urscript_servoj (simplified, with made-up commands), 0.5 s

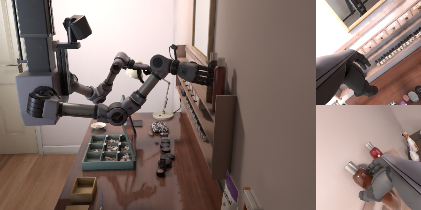R joints 75 -4 66 -33 -64 103, 785 -306 603, 97 20 -17, 20 -98 0, 60, tips 15 9 124, 24 84 126, 5 84 126, -14 84 122, -36 83 110. L joints 34 47 129 43 -89 25, 539 381 393, 42 -3 -91, -91 6 -42, 60, tips 15 -9 124, 24 -84 125, 5 -84 125, -11 -40 66, -27 -38 59. Torso joints 458. Base. Camera 498 -1562 882, 5 95 -32, 100 -5 0
right: servoj([1.3056, -0.0684, 1.1557, -0.5780, -1.1086, 1.8045])
right: rq_move(97)
right: set_thumb([0.015, 0.009, 0.124])
right: set_index([0.024, 0.084, 0.126])
right: set_middle([0.005, 0.084, 0.126])
right: set_ring([-0.014, 0.084, 0.122])
right: set_little([-0.036, 0.083, 0.110])
left: servoj([0.5860, 0.8237, 2.2450, 0.7518, -1.5486, 0.4431])
left: rq_move(96)
left: set_thumb([0.015, -0.009, 0.124])
left: set_index([0.024, -0.084, 0.125])
left: set_middle([0.005, -0.084, 0.125])
left: set_ring([-0.011, -0.040, 0.066])
left: set_little([-0.027, -0.038, 0.059])
set_torso([0.458])
set_base([0.000, 0.000, 0.0000])

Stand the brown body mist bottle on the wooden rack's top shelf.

right: servoj([1.2290, -0.0594, 1.4004, -0.5304, -1.2556, 1.6983])
right: rq_move(69)
right: set_thumb([0.015, 0.005, 0.124])
right: set_index([0.024, 0.089, 0.126])
right: set_middle([0.005, 0.089, 0.125])
right: set_ring([-0.015, 0.089, 0.122])
right: set_little([-0.037, 0.088, 0.109])
